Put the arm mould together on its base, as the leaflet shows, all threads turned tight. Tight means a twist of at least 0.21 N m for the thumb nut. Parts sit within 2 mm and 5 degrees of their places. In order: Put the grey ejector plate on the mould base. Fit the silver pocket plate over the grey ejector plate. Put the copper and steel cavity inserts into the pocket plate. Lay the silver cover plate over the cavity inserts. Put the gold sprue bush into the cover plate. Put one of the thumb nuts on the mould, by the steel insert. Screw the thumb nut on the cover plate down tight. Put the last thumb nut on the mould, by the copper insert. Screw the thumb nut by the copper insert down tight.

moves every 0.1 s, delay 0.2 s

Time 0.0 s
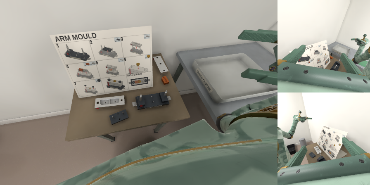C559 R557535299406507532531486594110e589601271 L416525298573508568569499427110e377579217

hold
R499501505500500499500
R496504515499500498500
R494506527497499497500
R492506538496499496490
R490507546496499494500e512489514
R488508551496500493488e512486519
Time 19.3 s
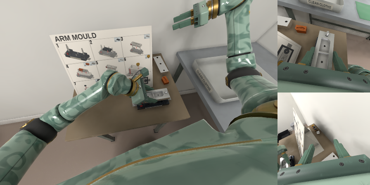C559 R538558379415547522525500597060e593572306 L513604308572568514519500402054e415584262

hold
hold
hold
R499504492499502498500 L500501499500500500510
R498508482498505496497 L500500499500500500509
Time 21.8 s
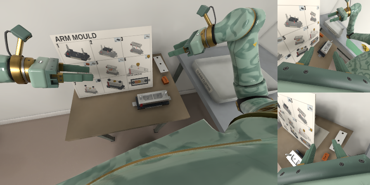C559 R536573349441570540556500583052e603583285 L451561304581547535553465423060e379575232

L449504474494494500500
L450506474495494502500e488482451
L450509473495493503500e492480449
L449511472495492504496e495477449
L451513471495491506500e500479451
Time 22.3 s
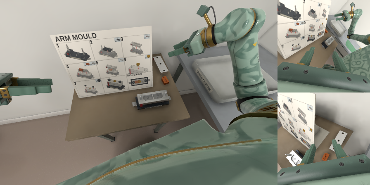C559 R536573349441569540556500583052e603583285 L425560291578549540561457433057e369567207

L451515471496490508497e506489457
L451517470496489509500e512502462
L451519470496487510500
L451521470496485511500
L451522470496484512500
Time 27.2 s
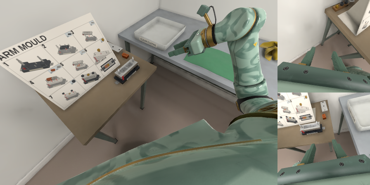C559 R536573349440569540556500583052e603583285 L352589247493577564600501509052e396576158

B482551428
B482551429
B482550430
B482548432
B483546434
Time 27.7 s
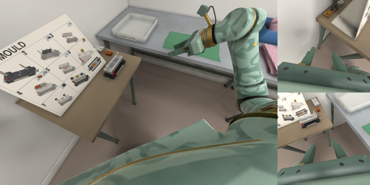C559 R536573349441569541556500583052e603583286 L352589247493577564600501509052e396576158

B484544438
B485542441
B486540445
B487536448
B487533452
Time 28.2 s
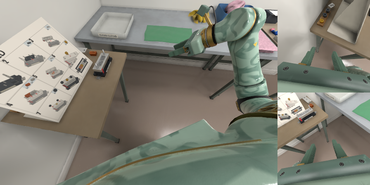C559 R536573349441569540556500583052e603583285 L352589247493577564600501509052e396576158

B488530456
B489527462
B491524467
B492521471
B493516477
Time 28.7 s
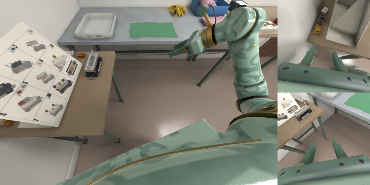C559 R536573349441569541556500583052e603583286 L352589247493577564600501509052e396576158

B495512482
B496509487
B498506492
hold
hold
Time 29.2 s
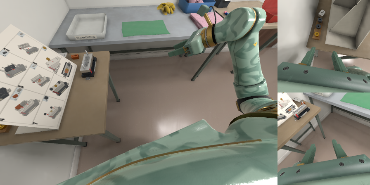C559 R536573349441570541556500583052e603583285 L352589247493577564600501509052e396576158

hold
hold
hold
L497503510
L495506522
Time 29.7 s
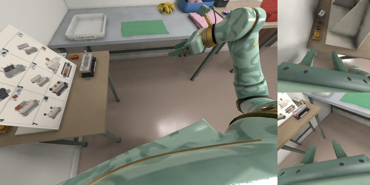C559 R536573349441570540556500583052e603583285 L352589247493577564600501509052e396576158

L492509532500499500500
L491511538
L489511541500498500500
L489510541500498500500
L489509541500497500500
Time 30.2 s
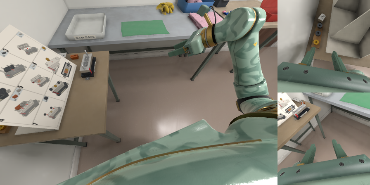C559 R536573349441570540556500583052e603583285 L348594261493577563599501510052e389575166

L489509542500497500500e481499533
L489509542500496501500
L489509542501496501500
L489509542501495500500
L489510542501495500500
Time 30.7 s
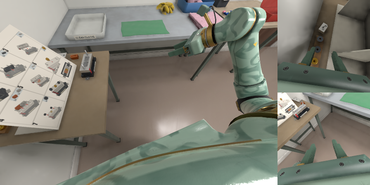C559 R536573349441570540556500583052e603583285 L342599283489578562599501516052e378574182

L489511542501494500500
L489511542501494500500
L490510539501494500500
L492510534500495501500
L494508526500496501500
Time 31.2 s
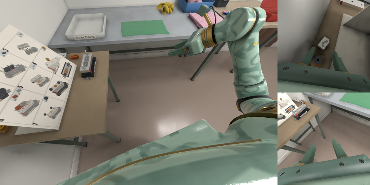C559 R536573349441570541556500583052e603583285 L336605304484577561597500526052e374576203

L496506518501497500500e501500519
L498503509501498500500e500498508
hold
hold
hold
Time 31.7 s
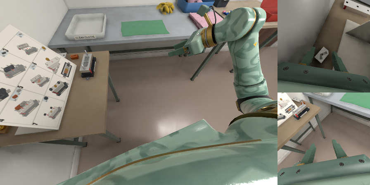C559 R536573349441570540556500583052e603583285 L333609314480577561595500531052e375577216

L500505501
L499510502
L499512501
L499509500
L500505499
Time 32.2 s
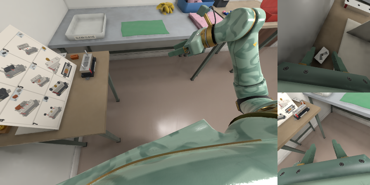C559 R536573349441570540556500583052e603583285 L333612314480577561595500531052e376578216

hold
hold
L500499500500499500460
L500500500500499500460
L500500500500500500460
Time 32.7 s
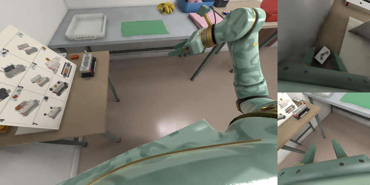C559 R536573349441570540556500583052e603583285 L333614314480577561595500532052e377579217

hold
L501499499
L501492497500502501500
L503484492500504501500
L505478481500505500500
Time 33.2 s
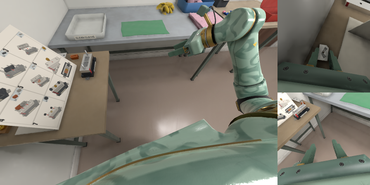C559 R536573349441570540556500583052e603583285 L333613314480577561595500532030e377579216

L509477469500507499500
L511480459500507499500
L513484453500506500500e497487450
L515488451500505500500e502489449
L515489451500504500500e507490450
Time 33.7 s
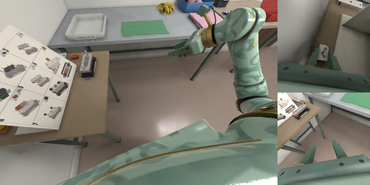C559 R536573349441570540556500583052e603583285 L337603300486577562598501522030e373573202

L515490452500504500500e512494454
L514491450499503500500e519501456
L514493449499502500500
L514493450500502500500
L514493451
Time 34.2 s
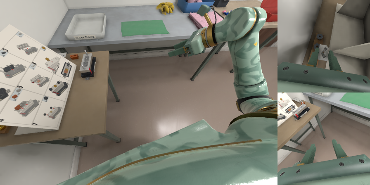C559 R536572349441570540556500583052e603583285 L345598275490577563599501515030e378570177

L515492450500501500500
L514492453
L513492458
L509494468
L506495479
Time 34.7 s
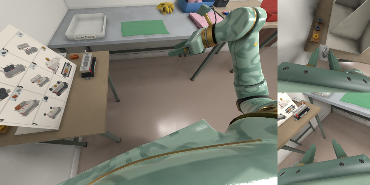C559 R536572349441570540556500583052e603583285 L353595251491577563599501512030e393573158

L503497489
hold
hold
hold
B501499502
B503494509
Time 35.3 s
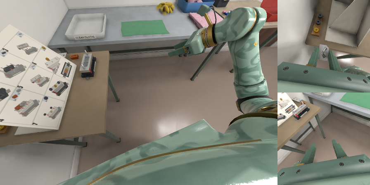C559 R536572349441570540556500583052e603583285 L355593243491577563599501512030e401572152

B507488519
B512481530
B517475541
B520469550
B523465558
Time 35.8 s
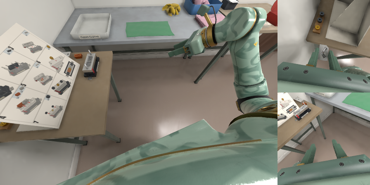C559 R536572349441570541556500583052e604583283 L355593244491577563599501512030e399572153

B527460566
B530456572
B532454576
B534452580
B535450583
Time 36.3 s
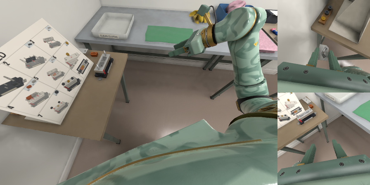C559 R536573349441570540556500583052e604583280 L355593243491577563599501512030e397572153

B535449584
B535450584
B534451581
B532453577
L500500500 B530456572
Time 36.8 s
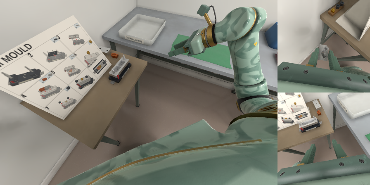C559 R536573349441570540556500583052e603583280 L355593243491577563599501512030e397572153

B527460567
B525464560
B522468553
B518473543
B513479534
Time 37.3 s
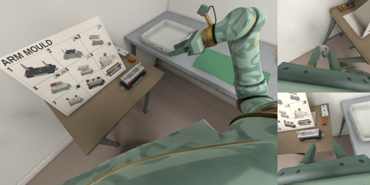C559 R536573349441570540556500583052e604583282 L355593243491577563599501512030e398572152

B508486523
B504492513
hold
hold
hold
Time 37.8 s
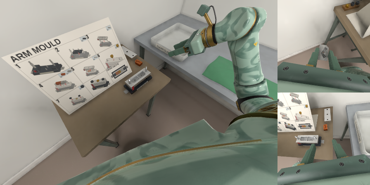C559 R536573349441570540556500583052e603583285 L355593243491577563599501512030e401572152

hold
hold
R496507503
R491514507500501499500
R483517514499502499500
R475517519498502498500
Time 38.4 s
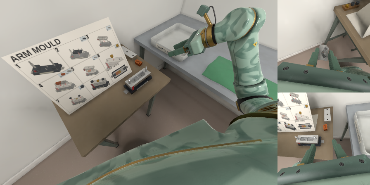C559 R535574349441570540556500583052e603583285 L355593244491577563599501512030e401572152

R467518525498502498500e482497525
R463518528498502498500e481493528
R462519529498503498500e481489530
R462520529498503497500e480486530
R462522529498503498500e475489527
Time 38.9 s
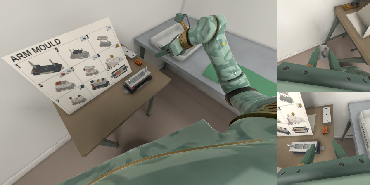C559 R522584360445573540559500581052e595583295 L355593243491577563599501512030e401572152

R463523529499503498500e472493524
R467528526499503498500e472496519
R470532523499503498500e473498515
R477533517e480499509
R485531511500501499500e486502504
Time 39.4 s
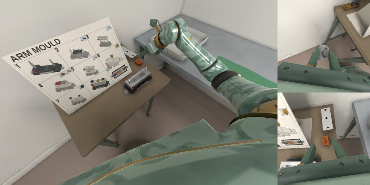C559 R503596375451577540563500577052e582578309 L355593243491577563599501512030e401572152

R492525506
R497518502
R499509500
hold
hold
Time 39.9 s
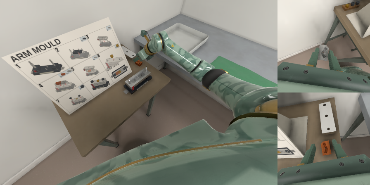C559 R496611381453578541564499576052e575579311 L355594243491577563599501512030e401572152

hold
R501505501500501500492 L506498506501501499500
R502510502500501500491 L513496513501503499500
R501512501 L520493522502505498500
R501511500 L526491528503507497500
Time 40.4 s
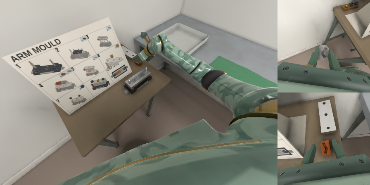C559 R496613381454578541565499576042e575580310 L356593245493577564599500511030e401573152

L532489534504510496500
R501502500500500500460 L536487537504512496500
R501499500500500500460 L538485539505514496500
R501500500500500500490 L539484540505515496500
R500500500500500500490 L539483540506517496500
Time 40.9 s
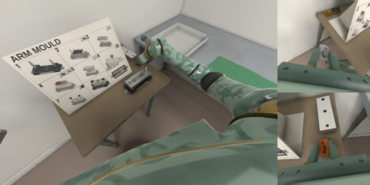C559 R496617381454578541565499576029e574581309 L372589262507573567600495495030e393573159

R500498499500500500490 L539482539506518496500
R500490497500498500500 L539481539505519497500
R499481494499495499500 L538481538504519498500
R499477487499489497500 L534483532504517499500e474478537
R498477480498483495500 L531485527503514500500e478476534
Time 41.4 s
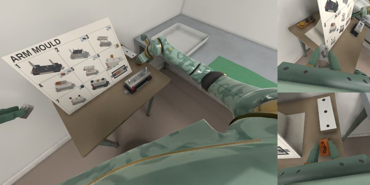C559 R496615380453579540564499577029e575581309 L392580282533567567593490464030e378568174

R498479476498480494500 L530486524502513501500e481478534
R497482474498478495500 L529488522501512502500e487489538
R497485473498477496500 L528489522501511503500
R497486471498475497500 L532489522500510504500
R497486466498471497500 L540489523499511505500
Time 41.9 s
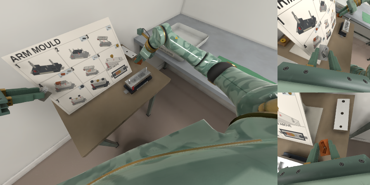C559 R495604370450584522537498593029e578573314 L407574296547566558582493443030e367557193

R497487462498467498500 L547491524498511506500
R497489461498466500500 L549495522498509506500
R497490460497465502500 L550499519498507505500
R497492460497465504500 L552502515499505504500
R497495462497467506500e494500502 L552505513499504504500
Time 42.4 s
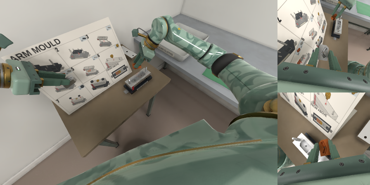C559 R493598352449586490483501599029e579566317 L429571308549573548571498430030e369563223

R497500465497471507500 L552508511500503503500
R498504471497476507500 L549509510500502502500
R499508480498484505500 L543509508
R500508490499491503500 L534507505500501500500
R500505495 L524505503
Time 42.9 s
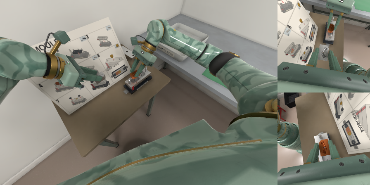C559 R491598335453579460437502577029e577565318 L455575315547577543567501426030e380566247

L515503502
L508501500
L502500499
hold
hold
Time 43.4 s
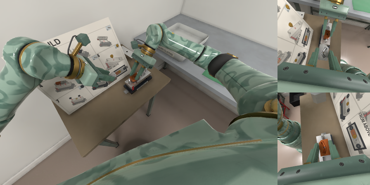C559 R491600333454578457433501574029e576566318 L465578317548577543566501425030e387567254

hold
hold
L500498499
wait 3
R500504500
R500509500499500500500
R500511500
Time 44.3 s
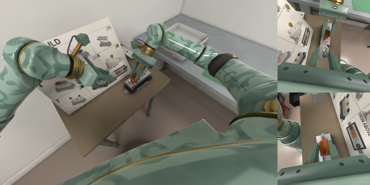C559 R491600333454578457433501574029e576566318 L465578317548577543566501425030e387567254

R500509500
R500505499
hold
hold
R500500499500500500510
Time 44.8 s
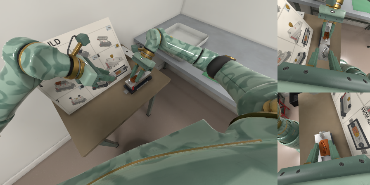C559 R491605333454577456433502574029e576568317 L465578317548577543566501425030e387567254

hold
hold
hold
R500495500501501500500
R501488501501502500500
R503484505501506499500
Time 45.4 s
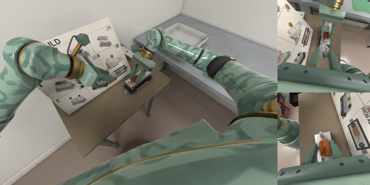C559 R491605333454577456433502574039e576568317 L465578317548577543566501425030e387568254

R505486511502513498500
R508490518503520497503
R509493523504526497500
R508495527504530499508
R507497530503532500500
